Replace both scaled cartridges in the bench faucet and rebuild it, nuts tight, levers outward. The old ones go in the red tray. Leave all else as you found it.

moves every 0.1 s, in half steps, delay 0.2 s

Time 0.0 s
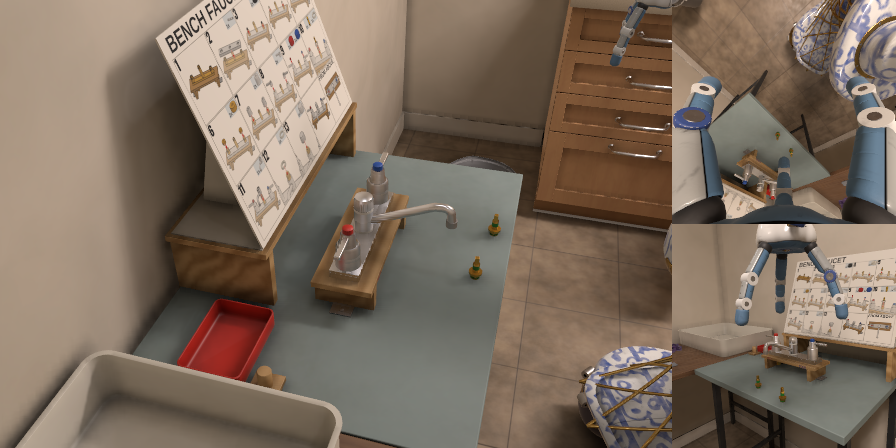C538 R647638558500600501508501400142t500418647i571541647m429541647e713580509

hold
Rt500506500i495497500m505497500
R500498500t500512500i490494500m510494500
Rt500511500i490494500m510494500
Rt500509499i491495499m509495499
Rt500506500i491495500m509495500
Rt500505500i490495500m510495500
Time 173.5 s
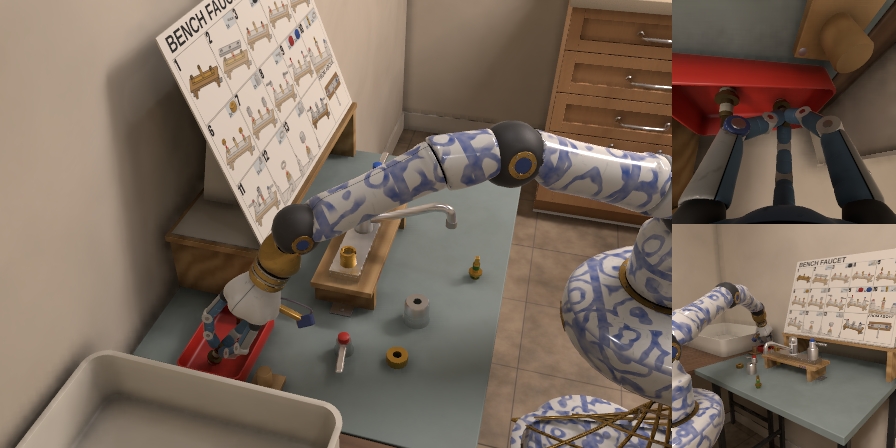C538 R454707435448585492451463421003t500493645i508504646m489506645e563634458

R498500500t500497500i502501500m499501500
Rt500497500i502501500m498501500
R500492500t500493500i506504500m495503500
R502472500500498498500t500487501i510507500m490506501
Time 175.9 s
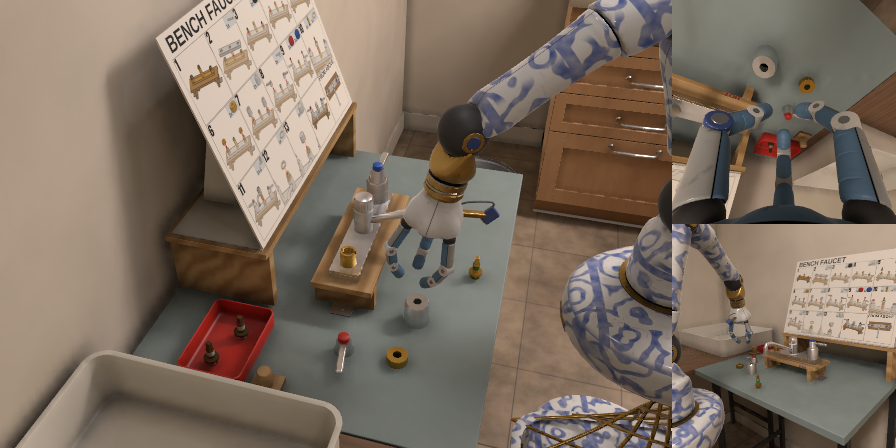C538 R533682453478598497468490406032t500476646i520512647m479512646e617583468

R572518573505490487500
R566524576505490487500
R558530578503490488500
R550540577503492488500
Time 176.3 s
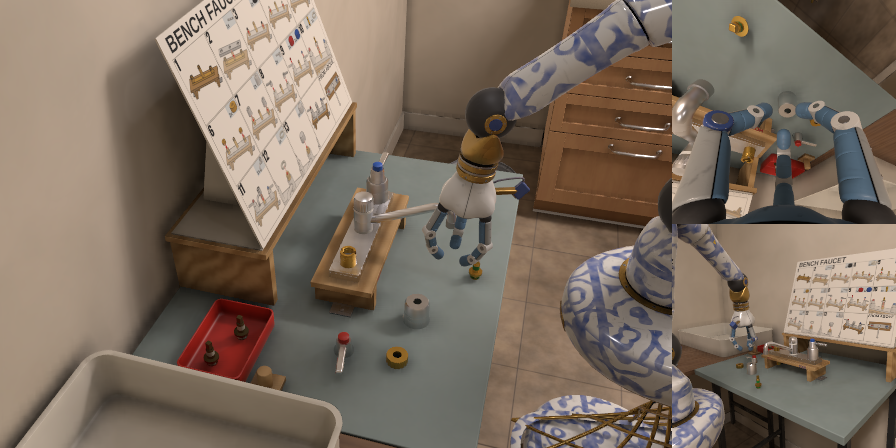C538 R550685468487599498474494404032t500476646i520512647m479512646e628581468

R544550570503492488500
R529554547503492490500
R515550527503492492500
R505530512
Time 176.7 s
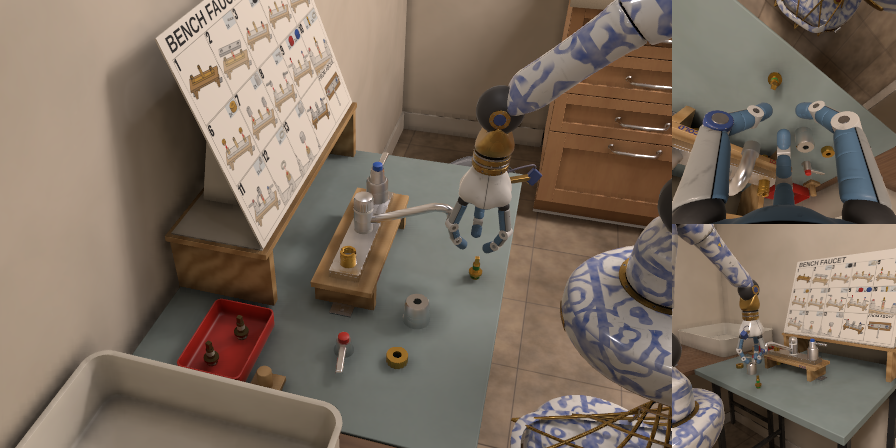C538 R562694484496600498480498402032t500476646i520512647m479512646e627581471

R500510504502500498500
hold
hold
R500498500
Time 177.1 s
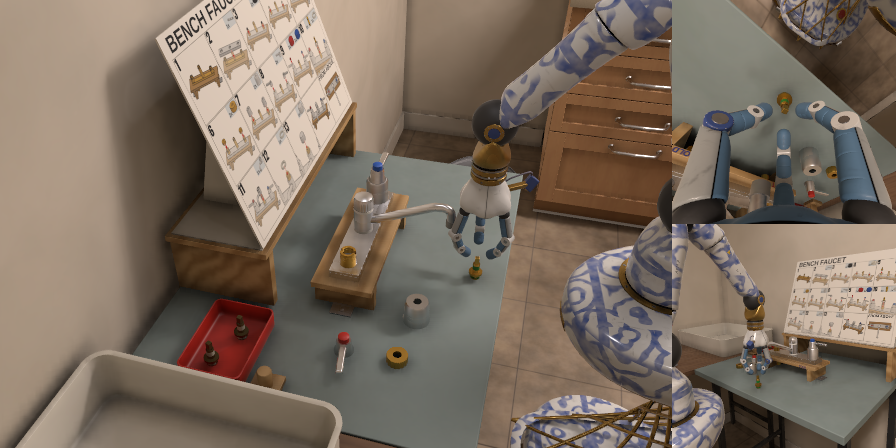C538 R564701488500600500484500401032t500476646i520512647m479512646e621582474

hold
hold
hold
R500506500500486502500
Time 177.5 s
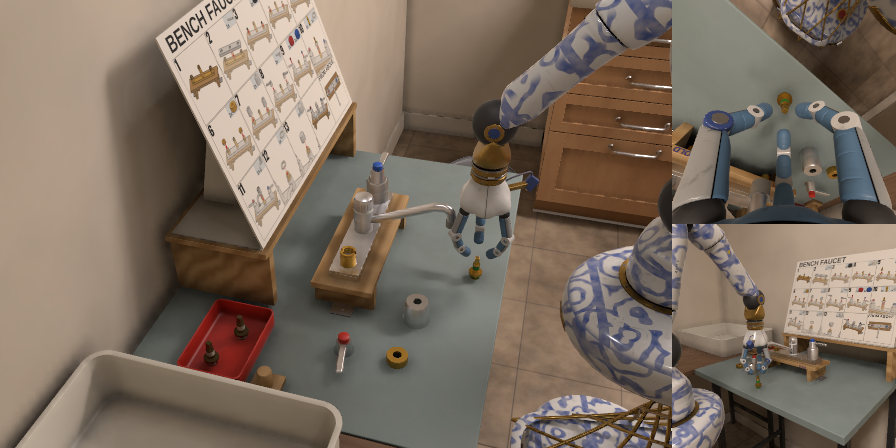C538 R564700488500600500483500401032t500476646i520512647m479512646e622582474

R500512498500474504500
R500514498501468506500
R500514500501464506500
R500514500501462506500
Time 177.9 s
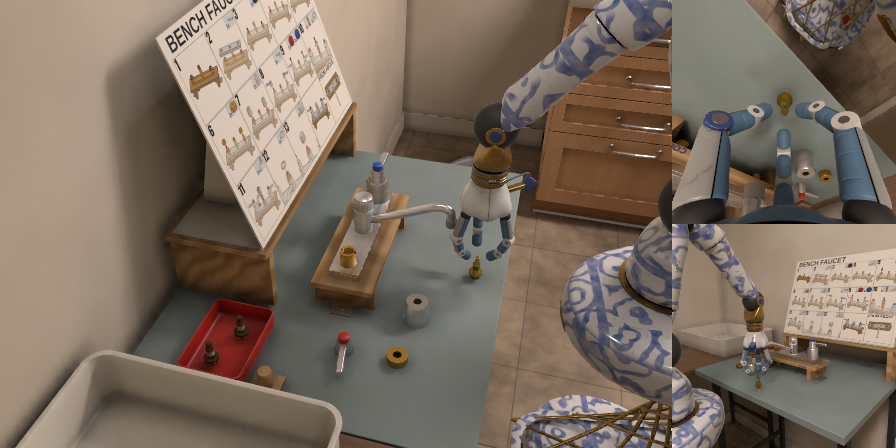C538 R564702487498600500496500400032t500476646i520512647m479512646e621582474

R500514500501462506500
R500514500501464508500
R500512498503464508500
R500510500503462506500
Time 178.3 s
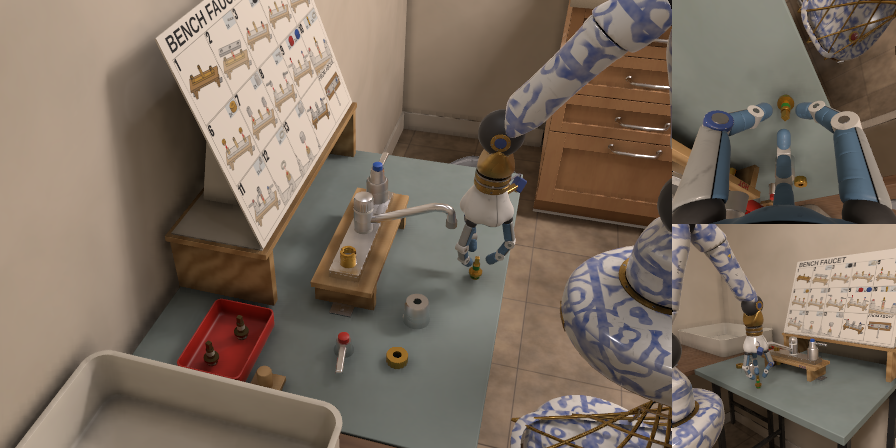C538 R563705487494600499524501403032t500476646i520512647m479512646e621583476

R502510500503462506500
R500510500503464508500
R500508500505464508500
R502508500505464506500
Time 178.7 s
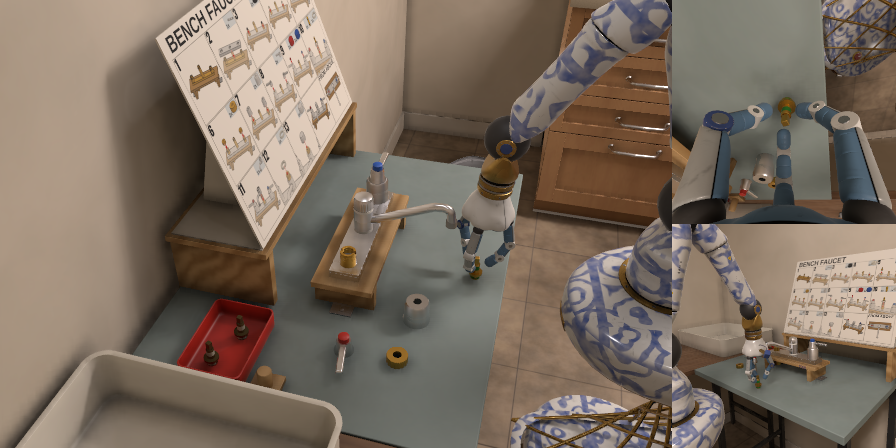C538 R563708487489599499550504414032t500476646i520512647m479512646e621583477

R500506500505462508500
R500506500505462508500
R502506500505466506500
R500502500502480504500
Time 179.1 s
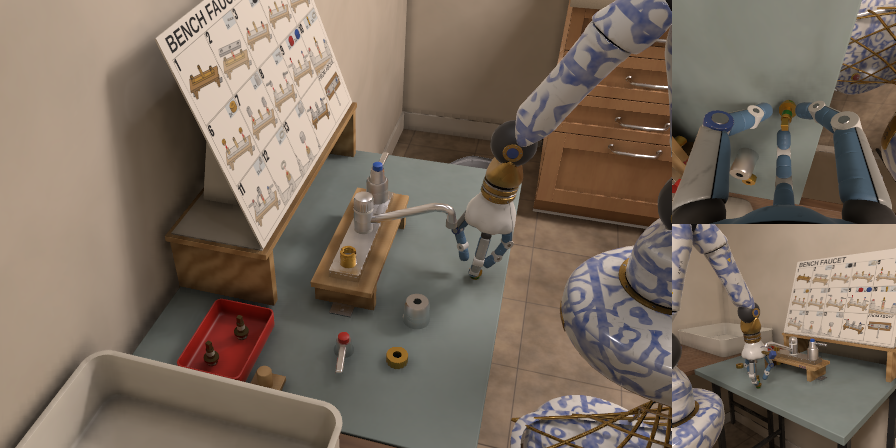C538 R563710487485599499572510431032t500476646i520512647m479512646e621583478

R500500502
hold
R500500500500500500500
hold
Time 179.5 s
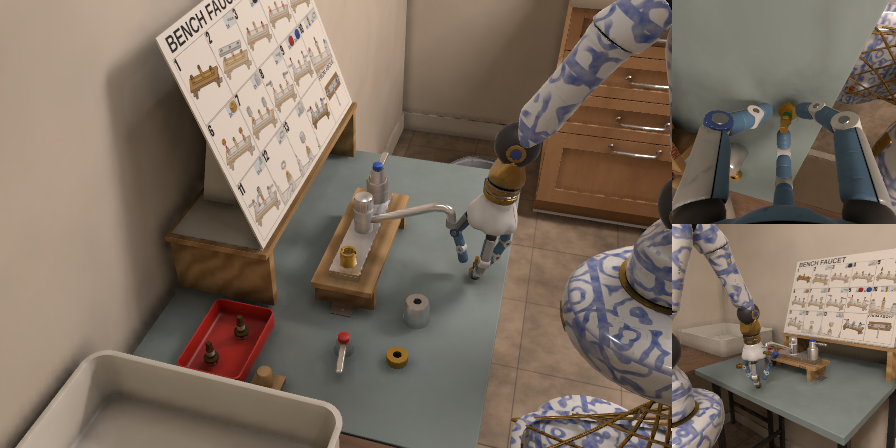C538 R563710487483598498580513441032t500476646i520512647m479512646e621583479

hold
R502502498t500504500i495497500m504498500
R504504496
Rt500504500i495497500m504498500
Rt500504500i495497499m504498500
Rt500504500i495497499m504498500
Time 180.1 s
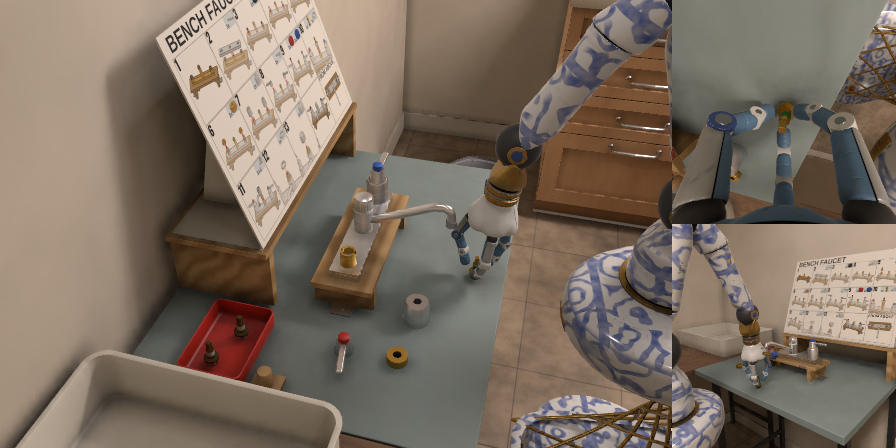C538 R564711487483598498580513441025t500480646i517510647m482510647e621583479

Rt500504500i495497500m504498500
Rt500504500m504498500
Rt500504500i496498500m504498500
Rt500505500i495497500m504498500
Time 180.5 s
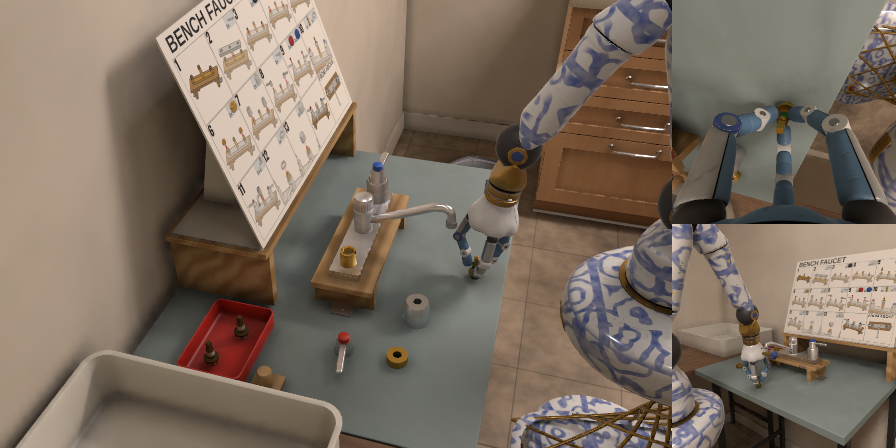C538 R564711487483598498580513441015t500484646i512507647m486508647e621583479

Rt500501500i497498500m505497500
Rt500502499i497498498m503498498
R500496500500502500500t500506496i492495494m508495495
R500478500500514498500t500511494i487492491m513493491
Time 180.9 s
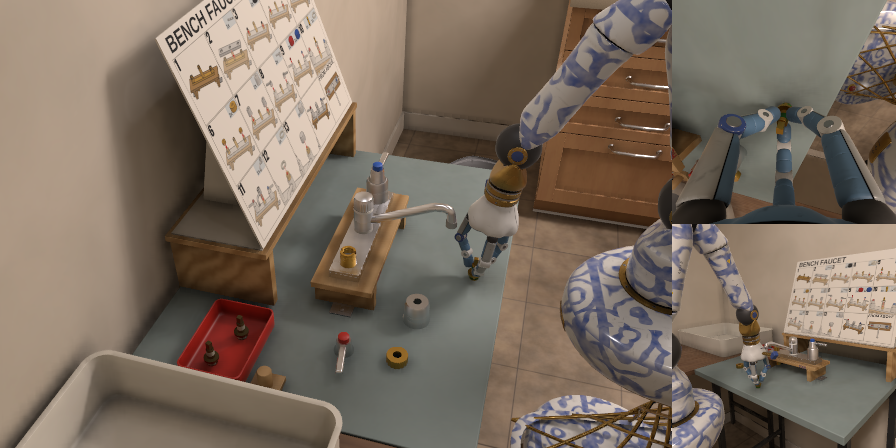C538 R564711487483598498580513441010t500486647i510506648m488507648e621583479

R500454500498526496500t500511494i486492491
R500432498498532496500t500510495m513493492
R498420500498536496500
R498414496496538496500
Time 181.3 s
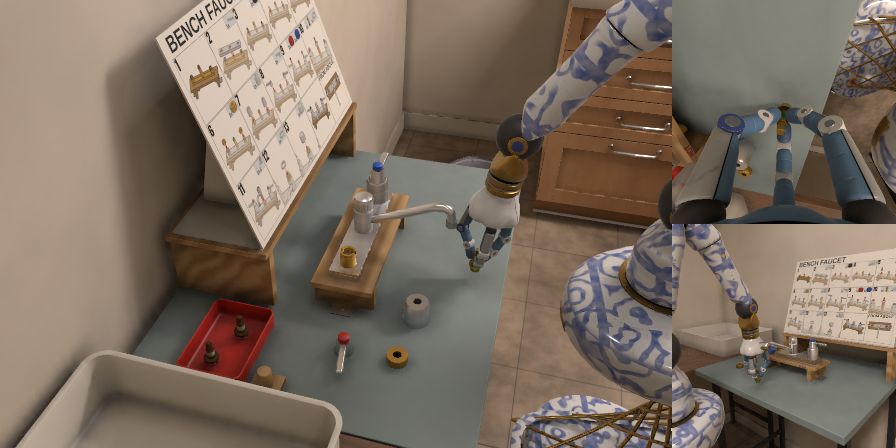C538 R564704486484599500572511431007t500487646i509505646m489506646e625582475

R493414493495538494500
R487418487497538494500
R480422482498538496500
R471426475498538496500
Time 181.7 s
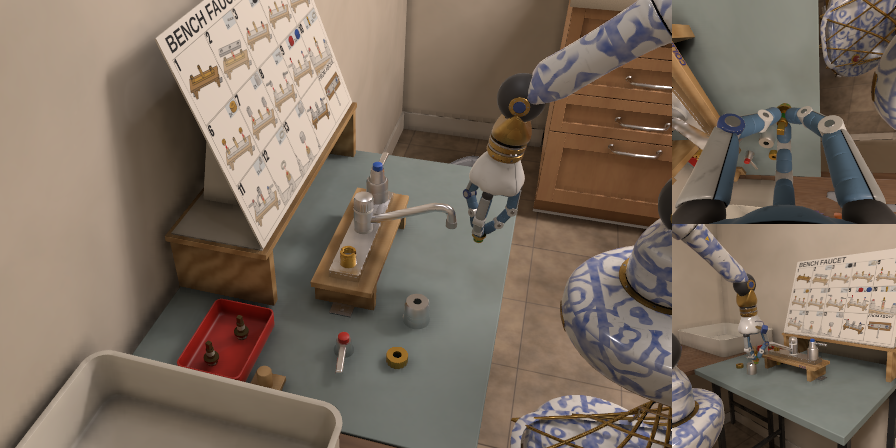C538 R563685485487599502549508413007t500487646i509505646m489506646e636579466

R461434470498538496500
R446448465500538496500
R436462462500538496500
R428480465498538498500
